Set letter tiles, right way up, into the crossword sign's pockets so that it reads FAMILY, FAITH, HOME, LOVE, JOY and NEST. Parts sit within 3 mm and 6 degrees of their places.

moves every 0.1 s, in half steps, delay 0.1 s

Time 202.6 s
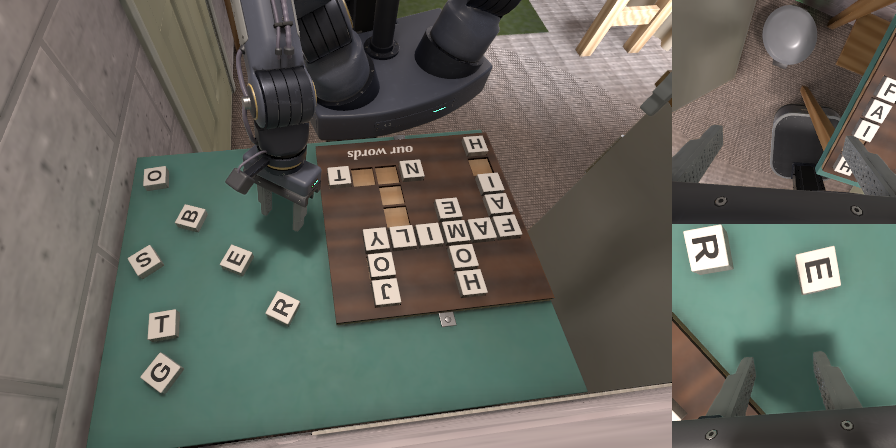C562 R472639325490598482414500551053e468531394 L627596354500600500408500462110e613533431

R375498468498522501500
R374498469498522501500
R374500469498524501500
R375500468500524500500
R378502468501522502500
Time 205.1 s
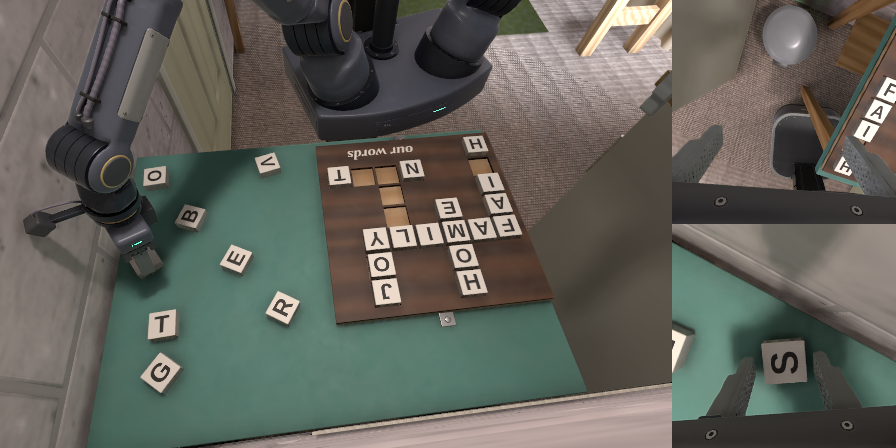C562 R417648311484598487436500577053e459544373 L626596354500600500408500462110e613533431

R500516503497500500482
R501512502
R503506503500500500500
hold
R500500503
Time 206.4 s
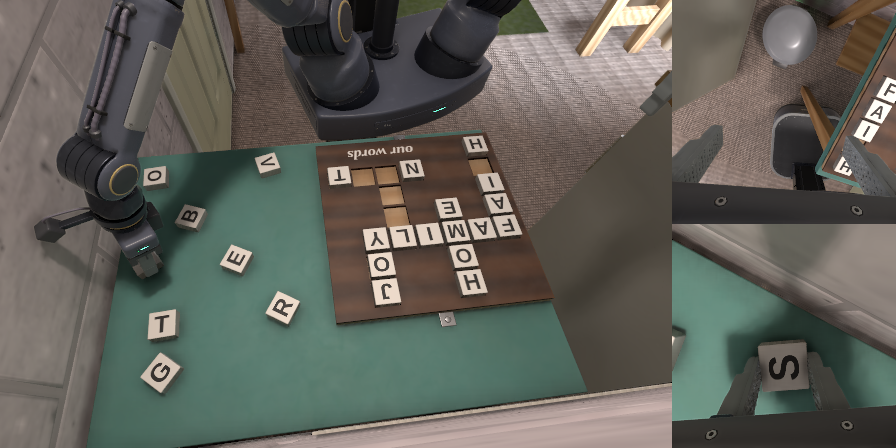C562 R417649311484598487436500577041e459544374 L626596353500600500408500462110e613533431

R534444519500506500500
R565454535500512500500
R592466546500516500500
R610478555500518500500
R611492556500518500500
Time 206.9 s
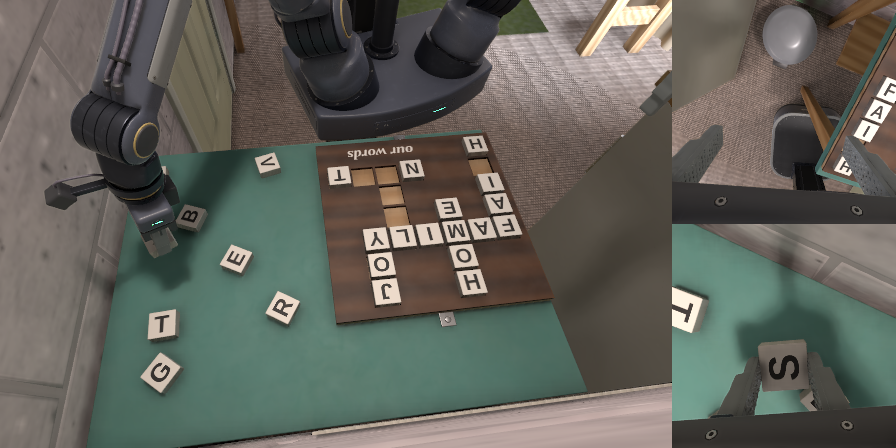C562 R433637318483598488444500583041e466534387 L626596354500600500408500462110e613533431

R611498556500518500500
R614500556502520499500
R611498556502520499500
R615498558502520499500
R611498556500520500500
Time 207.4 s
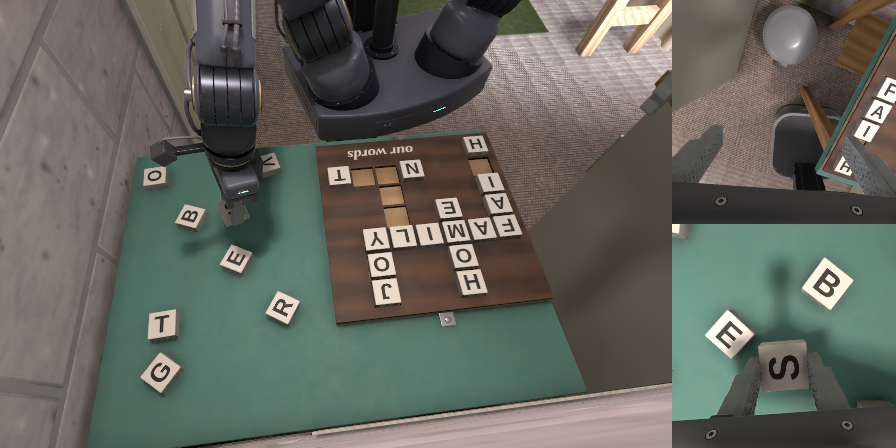C562 R462637332481598491458500591041e468529398 L627596353500600500408500462110e613533431

R614500556499520498500
R613500555499520498500
R615500558502520499500
R612500558502520499500
R610502555502520499500
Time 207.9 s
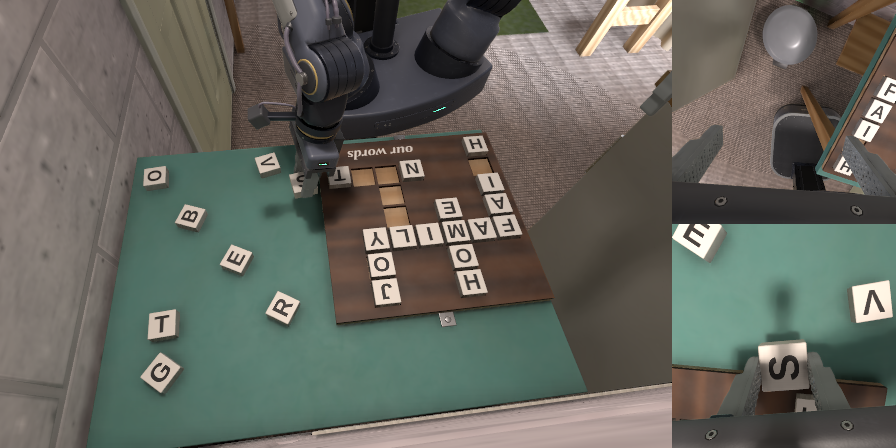C562 R492637346479598494474500597041e470529398 L627596354500600500408500462110e613533431

R602510551502518499500
R588518544500516497500
R561524530500510497500
R534528516502506499500
R515530509
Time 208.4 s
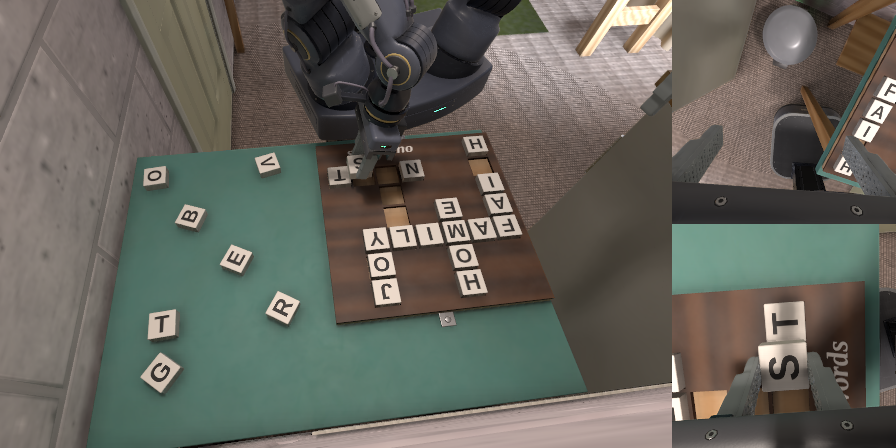C562 R514641357479598497487500599041e481529390 L627596354500600500408500462110e613533431

R503526503
R498514501499500498500
R498504501
hold
hold
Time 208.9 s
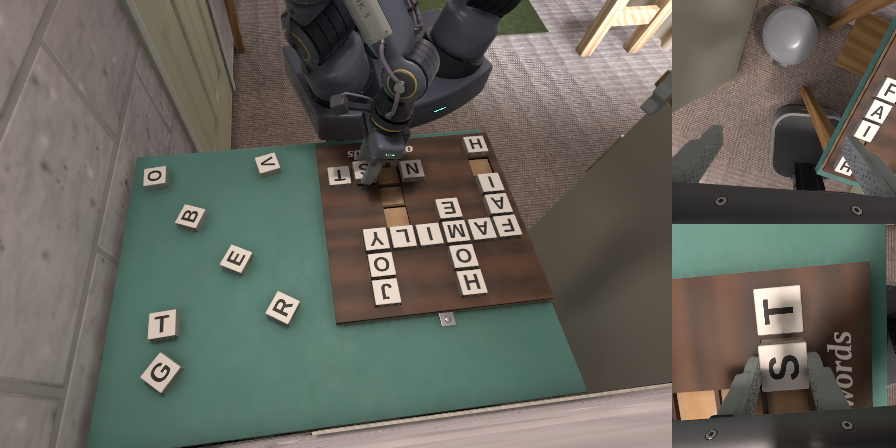C562 R515646357480598497488500599041e483530387 L627596354500600500408500462110e613533431

hold
hold
R497500500
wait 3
R498502501
R498506501
R498512501
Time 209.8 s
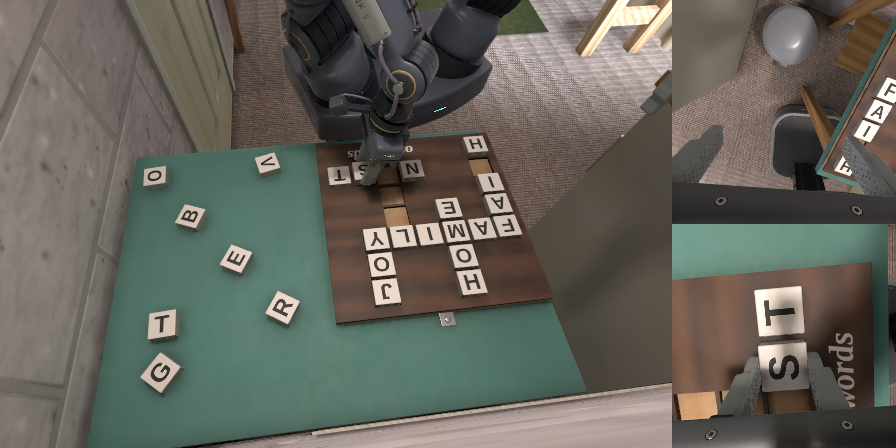C562 R515647357480598497488500599041e484530387 L627596354500600500408500462110e613533431

R500514503
hold
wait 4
R498500501500500500512
hold
hold
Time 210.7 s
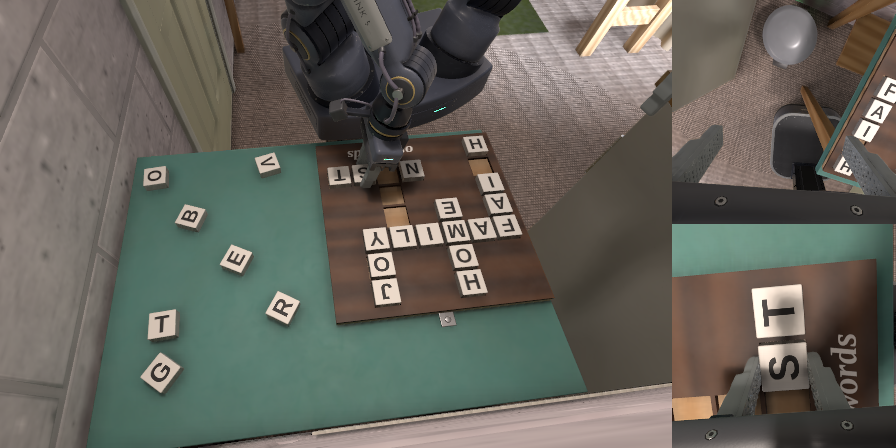C562 R514649357480598497488500599041e485530385 L627596354500600500408500462110e613533431

hold
hold
hold
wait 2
R500482503
R497466503
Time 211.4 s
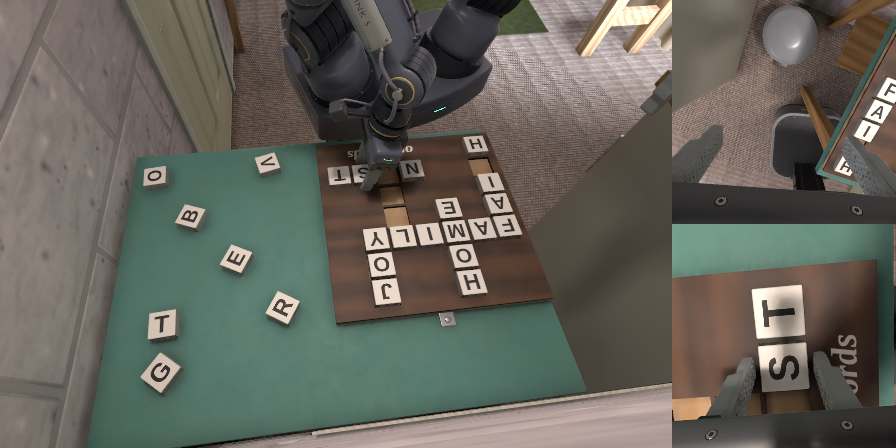C562 R514647357480598497488500599053e484530386 L627596353500600500408500462110e613533431

R482462500
R457466499
R420474501500498500500
R388480499
R371490500500498500500
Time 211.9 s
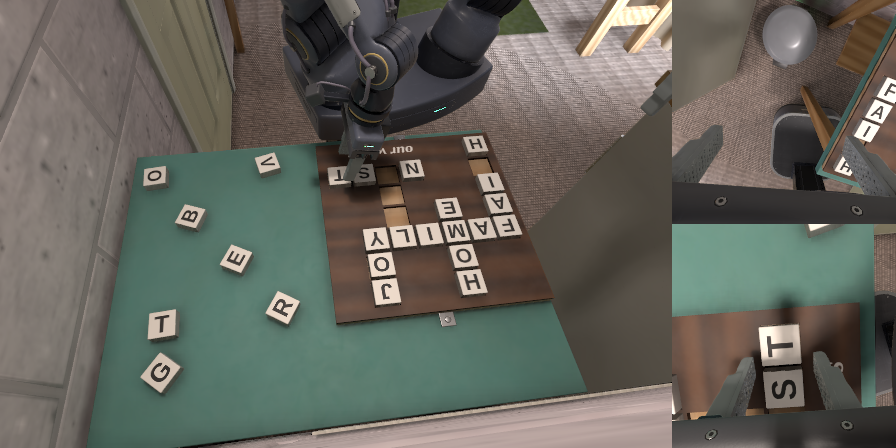C562 R499640357480598497487500599053e470529399 L627596354500600500408500462110e613533431

R364496498500498503500
R359498499500496503500
R359498499
R362498499500496500500
R364500498
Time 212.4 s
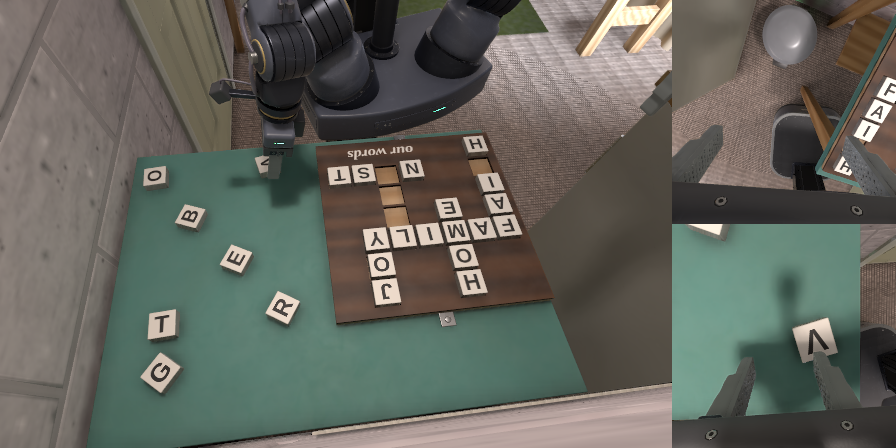C562 R464639357480598497484500599053e461529415 L627596354500600500408500462110e613533431

R361500498500498503500
R364498498500496503500
R361500498
R363504497498498501500
R377512498498498501500
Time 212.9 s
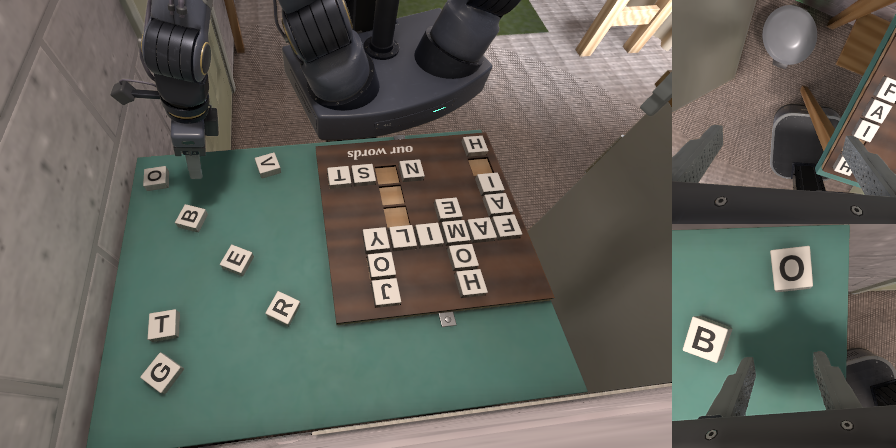C562 R429640356481598496482500598053e464529410 L627596354500600500408500462110e613533430

R389518498
R422528500500498503500
R456532500
R483522501
R496508501
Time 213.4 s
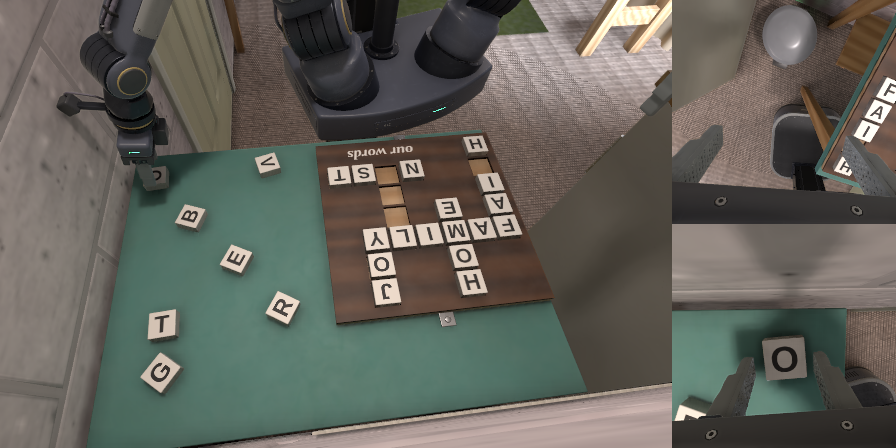C562 R411646356480598496481500598053e466532392 L626596353500600500408500462110e613533431

hold
hold
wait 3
R501498504
hold
hold
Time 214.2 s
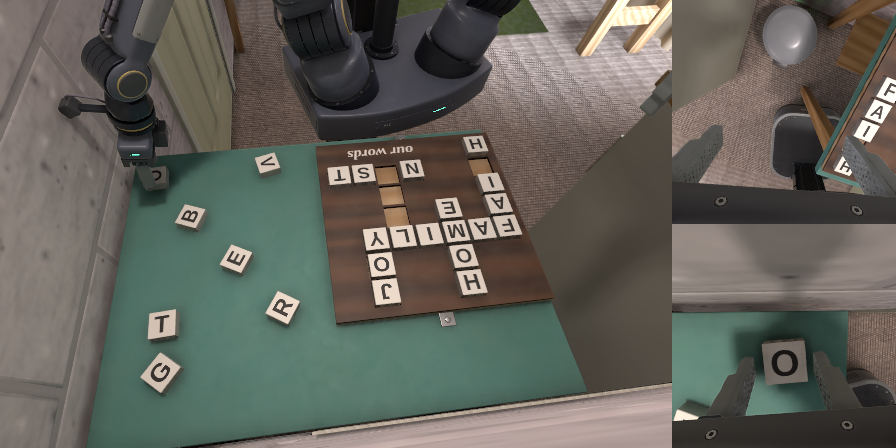C562 R411646356480598496481500598053e466532392 L626596353500600500408500462110e613533431

hold
R501508502500498500500
R501516502
R500520503
R500518503500500500482
R500514503
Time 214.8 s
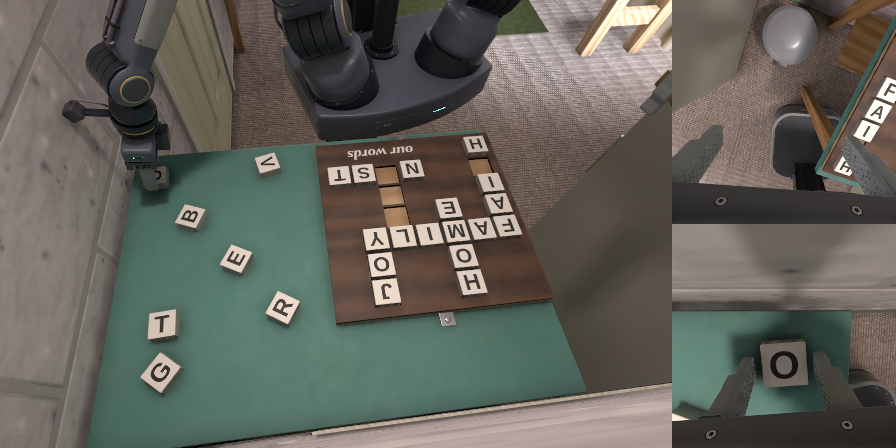C562 R411650356480598496480500598053e465534388 L627596353500600500408500462110e613533431

R501506502
R501502502
hold
hold
R501500502500500500492
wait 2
R501480502
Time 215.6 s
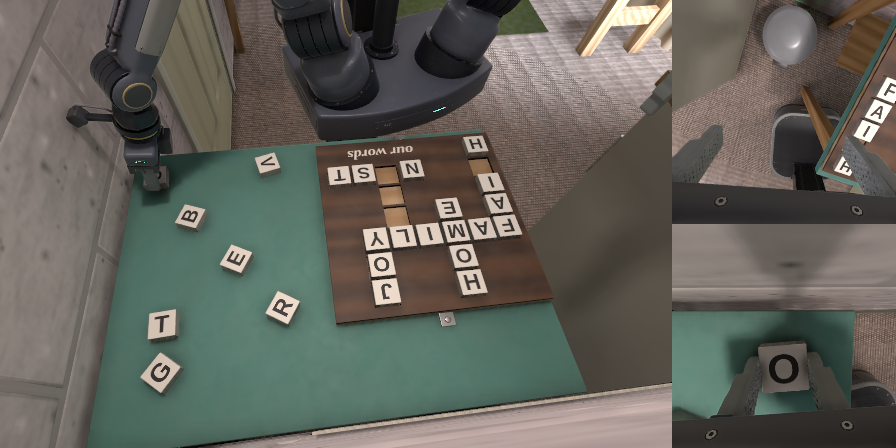C562 R411651356480598496480500598041e465534387 L627596354500600500408500462110e613533431

R504458502499498498500
R517444499499494498500
R536444496500488500500
R570456491500476500500
R601466484500464500500
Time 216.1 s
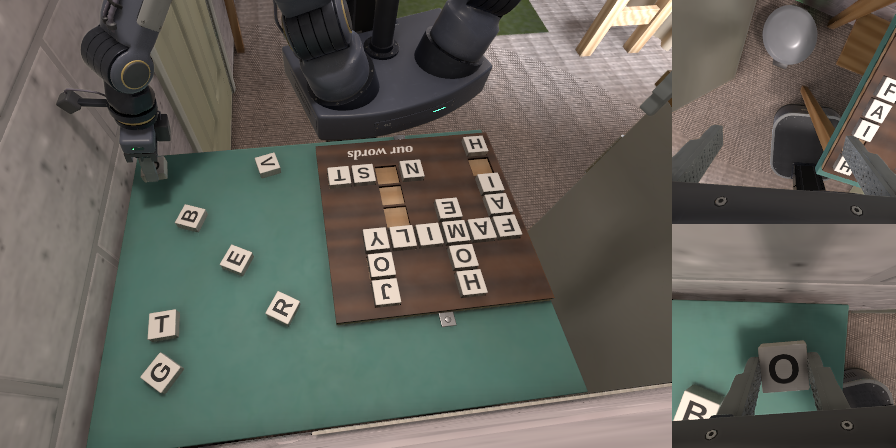C562 R416641355480598495473500596041e465529404 L626596354500600500408500462110e613533431

R617482481500458500500
R621492480500456500500
R626498479500454500500
R624498481499456498500
R623500482500456497500
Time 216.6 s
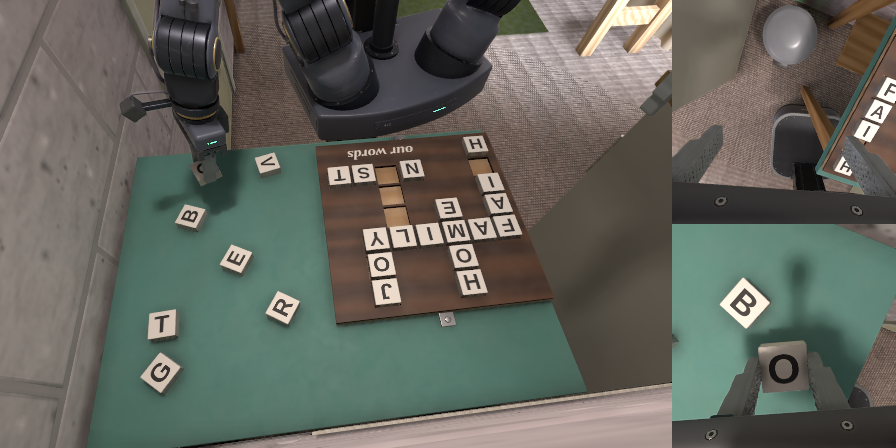C562 R447637349483598487439500579041e461529417 L627596353500600500408500462110e613533430

R624500481500456497500
R624500481502456499500
R624498481500456500500
R624498481499456498500
R623500479500456497500
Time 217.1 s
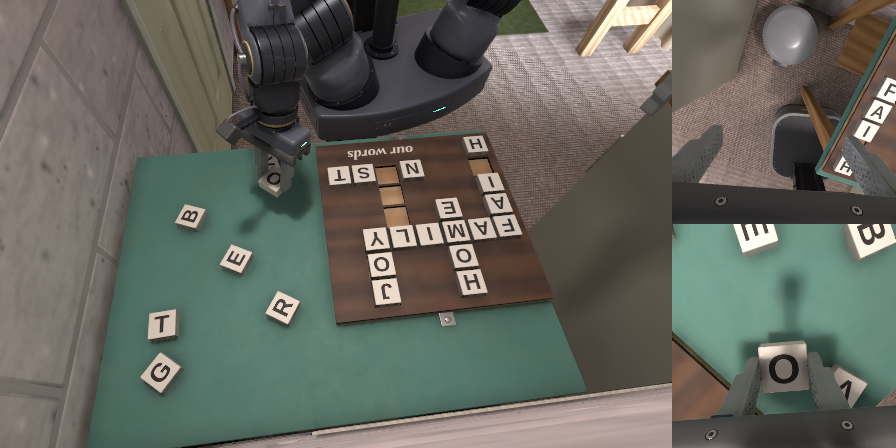C562 R479637343489598482413499549041e464529408 L627596353500600500408500462110e613533431

R623500479502456499500
R623500479502456499500
R626500479499454498500
R623504479499454498500
R610510482499460498500
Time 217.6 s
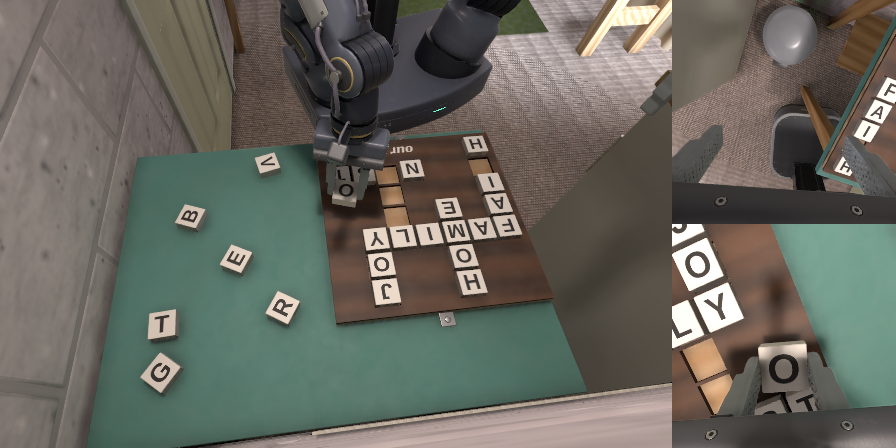C562 R512637337497598480401500511041e476529393 L627596353500600500408500462110e613533431

R597516485500466497500
R565524491500476497500
R535528495500488500500
R512528498500494500500
R503522500
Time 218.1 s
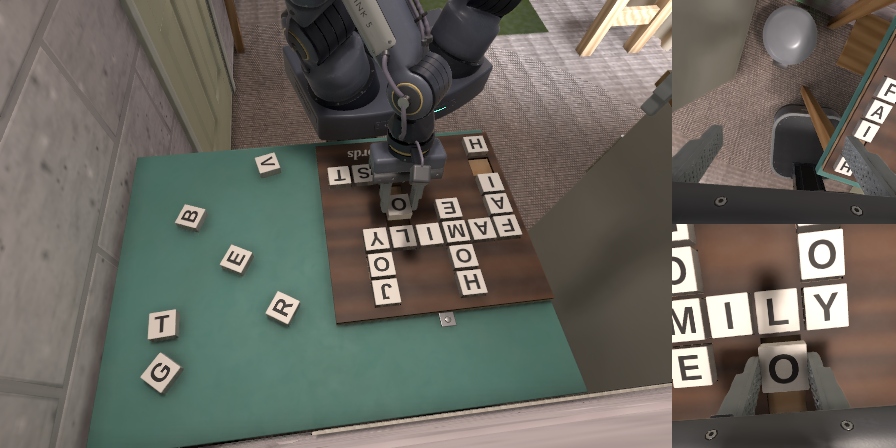C562 R530643334502598480401500488041e487531382 L627596354500600500408500462110e613533431

R497514503
hold
hold
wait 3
R497498500
hold
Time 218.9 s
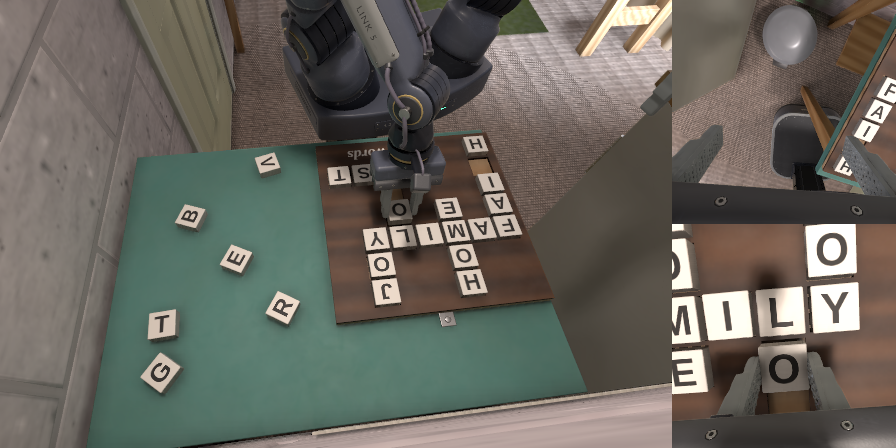C562 R530646334503598480401500488041e487532381 L627596354500600500408500462110e613533431

hold
hold
R500502503
R498506501
R500512500
R500512500
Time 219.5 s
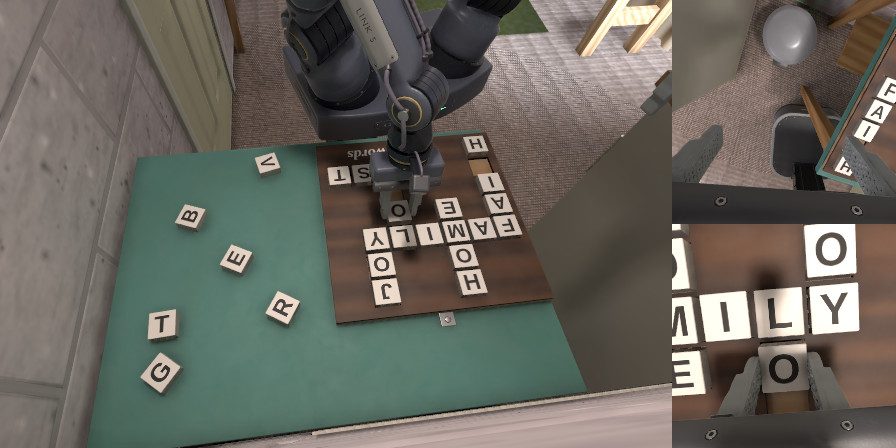C562 R530647334503598480401500488041e488532381 L627596354500600500408500462110e613533431

R500508503
hold
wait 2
R500500500500500500512
hold
hold
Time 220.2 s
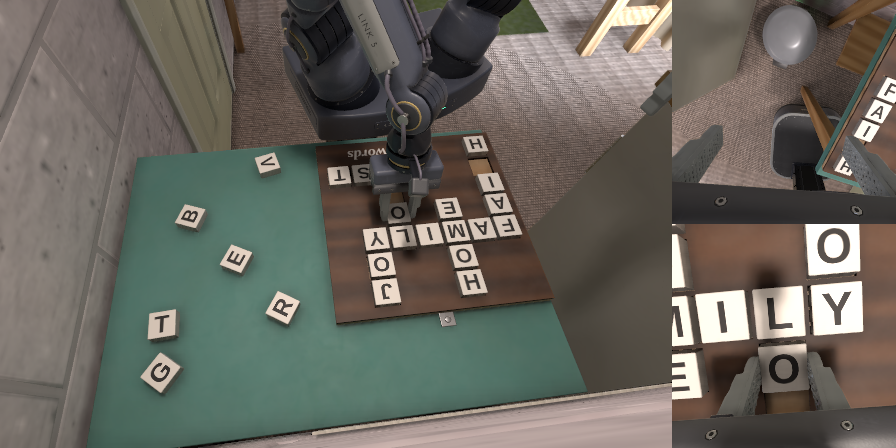C562 R530649334503598480401500488041e489532380 L627596354500600500408500462110e613533431

hold
hold
hold
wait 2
R500482503
R496466501500502500500
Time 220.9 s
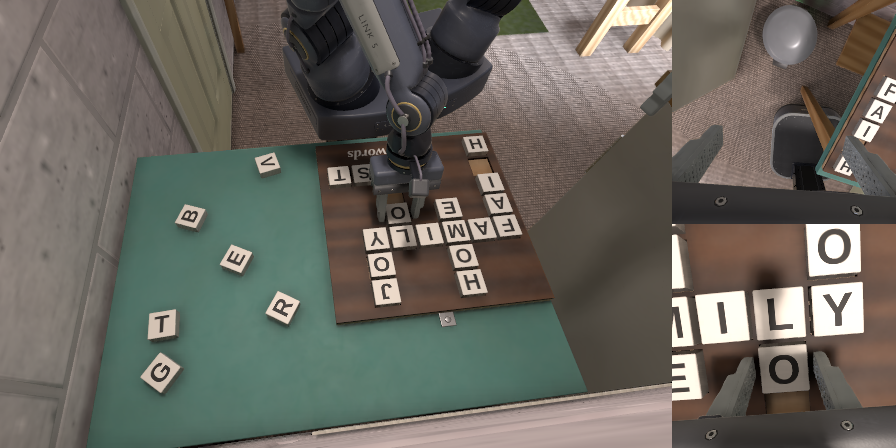C562 R530648334503598480401500488053e488532380 L627596353500600500408500462110e613533431

R482460497500504500500
R460466489503508500500
R423474478506516501500
R390482467508522501500
R373490462510524500500
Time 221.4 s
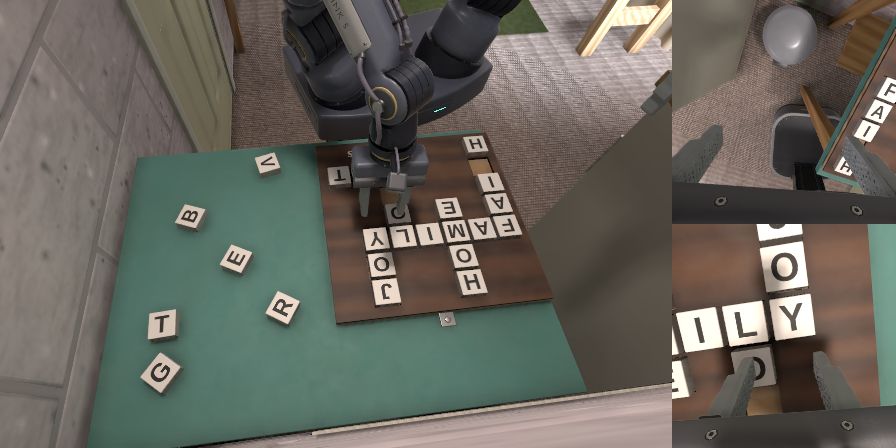C562 R515640329501599483400500498053e479531386 L627596354500600500408500462110e613533431

R369496460510526500500
R366498460510526500500
R370500462510526500500
R369502463510526500500
R367506462510526500500
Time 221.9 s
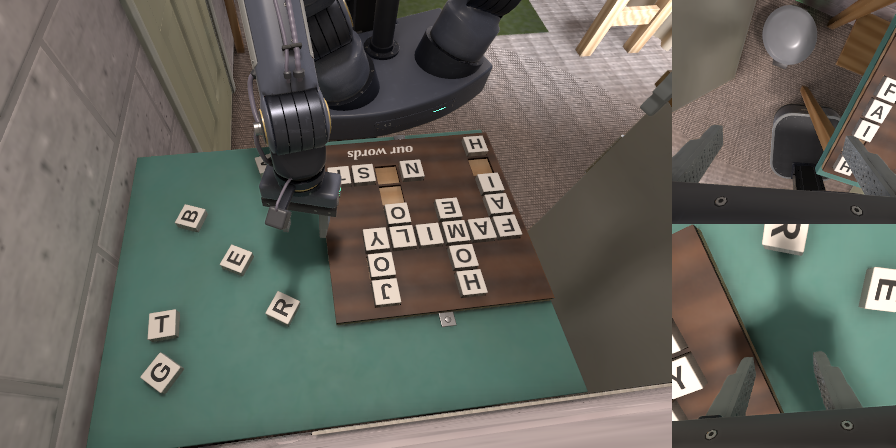C562 R481640319499600493402501522053e472533384 L627596354500600500408500462110e613533431

R379512463510524500500
R396520469509522498500
R429530480504514499500
R461532491502508499500
R485520497
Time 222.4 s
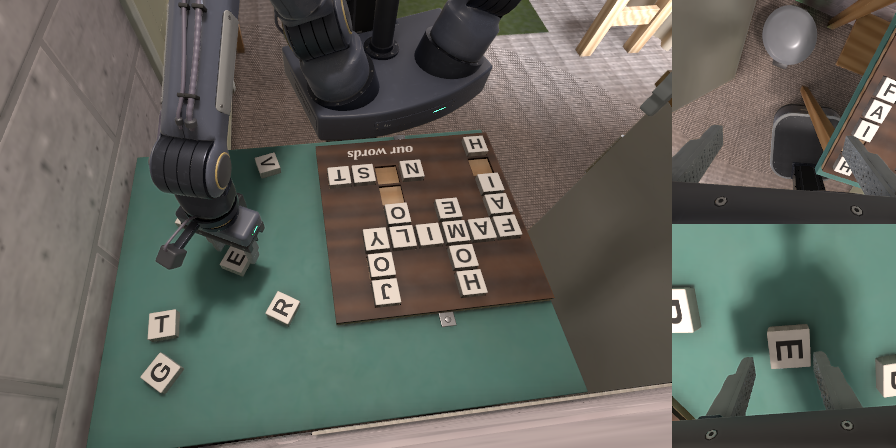C562 R458646312501600500407501537053e468539374 L626596353500600500408500462110e613533431

R497506500
R503498500498500501500
R503498503
hold
R500500503
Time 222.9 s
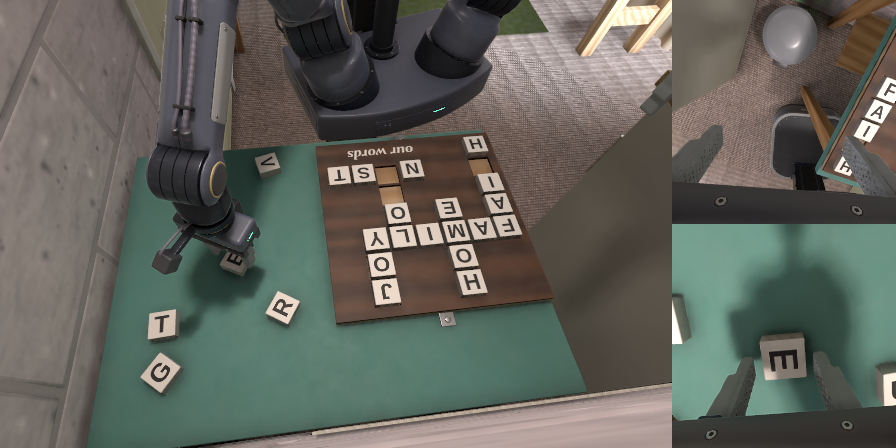C562 R457647312500600500407501537053e468540373 L627596354500600500408500462110e613533431

R501506502
R501514502501498502500
R500520503
R500520503500500500482
R501512504
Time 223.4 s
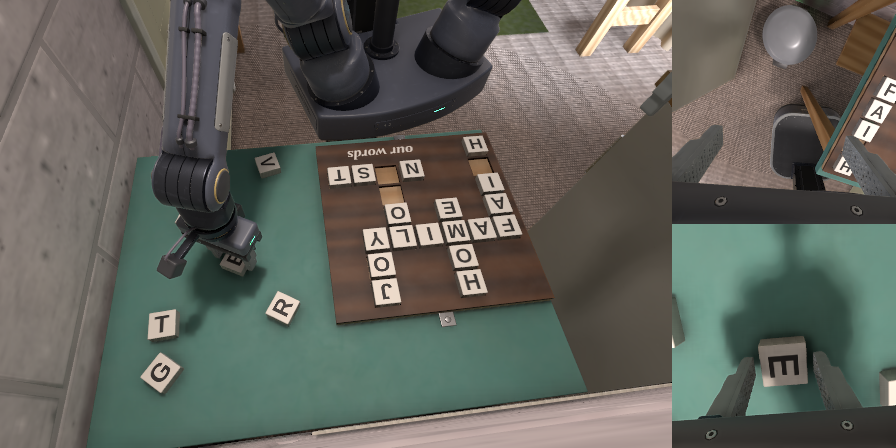C562 R457651312500600500407500537053e469541371 L627596353500600500408500462110e613533431

R501506502
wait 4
R500498503500500500492
hold
hold
hold
